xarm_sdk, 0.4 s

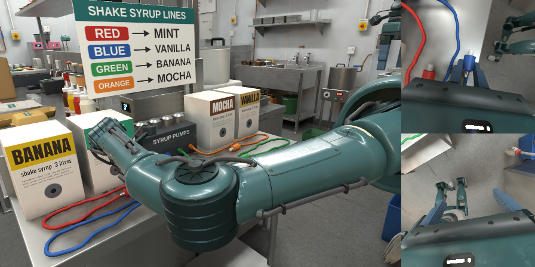R 288 -271 305, 0 0 -100, 0 -100 0, 110. L 432 460 36, 10 -52 -85, -98 -20 1, 24. Base. Camera -103 660 390, 80 -49 -34, -52 -85 -2
right.set_servo_cartesian([288.4, -270.9, 305.3, 180.0, 0.0, 0.0])
right.set_gripper_position(850)
left.set_servo_cartesian([432.4, 460.4, 35.7, 179.5, -32.1, -78.3])
left.set_gripper_position(188)
base.move(0.0, 0.0, 0.0)

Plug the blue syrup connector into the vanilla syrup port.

right.set_servo_cartesian([288.0, -271.1, 305.1, 180.0, 0.0, 0.0])
left.set_servo_cartesian([452.7, 407.0, 110.6, 179.0, -32.2, -65.4])
left.set_gripper_position(0)
